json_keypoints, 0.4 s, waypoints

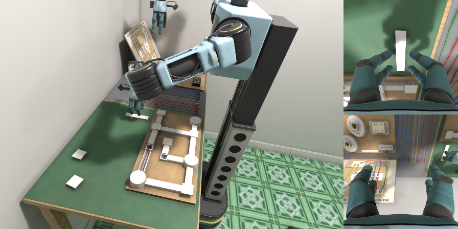R 390 -265 361, 0 0 -100, 0 100 0, 112, tips 19 -66 131, 19 66 131, -19 66 131, -19 -66 131. L 412 73 51, 0 0 -100, -2 -100 0, 34, tips 19 25 131, 19 -25 131, -19 -25 131, -19 25 131. Base. Camera 183 839 658, 6 -79 -62, -98 -15 10
{"right": {"points": [390.4, -265.3, 480.8, 390.2, -331.0, 360.7, 390.3, -199.3, 360.8], "thumb": [18.6, -65.9, 131.2], "index": [18.6, 65.7, 131.2], "middle": [-18.6, 65.7, 131.2], "ring": [-18.6, -65.7, 131.2]}, "left": {"points": [412.5, 73.0, 170.5, 411.5, 45.8, 50.5, 412.3, 100.0, 50.5], "thumb": [18.7, 24.9, 130.9], "index": [18.6, -25.4, 131.0], "middle": [-18.6, -25.5, 131.1], "ring": [-18.6, 25.3, 130.9]}, "base": [0.0, 0.0, 0.000]}

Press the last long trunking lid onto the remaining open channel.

{"right": {"points": [390.8, -265.3, 480.5, 390.4, -331.0, 360.4, 390.5, -199.3, 360.6]}, "left": {"points": [411.8, 72.9, 135.2, 411.1, 45.7, 15.2, 411.9, 99.8, 15.2], "thumb": [18.5, 24.8, 130.6], "index": [18.6, -25.7, 131.0], "middle": [-18.6, -25.7, 131.4], "ring": [-18.6, 25.0, 130.8]}, "base": [-0.1, 0.1, 0.000]}
